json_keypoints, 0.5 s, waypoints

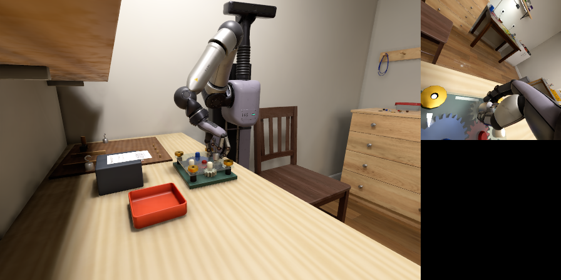R 389 -265 843, 0 0 -100, 56 83 0, 20, tips 12 21 104, 19 52 105, 5 55 105, -8 36 47. Base. Camera 945 -478 1043, -92 32 -25, 33 95 0
{"arm": {"points": [389.5, -264.5, 962.5, 378.2, -281.2, 842.6, 400.4, -248.3, 842.5], "thumb": [12.3, 21.5, 104.2], "index": [19.5, 52.1, 105.2], "middle": [4.6, 55.4, 105.3], "ring": [-8.4, 36.0, 47.2]}, "base": [0.0, 0.0, 0.000]}

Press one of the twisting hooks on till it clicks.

{"arm": {"points": [389.4, -265.0, 963.6, 376.0, -284.5, 843.6, 402.3, -245.7, 843.5], "thumb": [12.3, 19.3, 104.2], "index": [19.5, 58.8, 105.1], "middle": [4.6, 58.3, 105.3], "ring": [-8.4, 35.0, 50.7]}, "base": [0.1, 0.0, 0.000]}
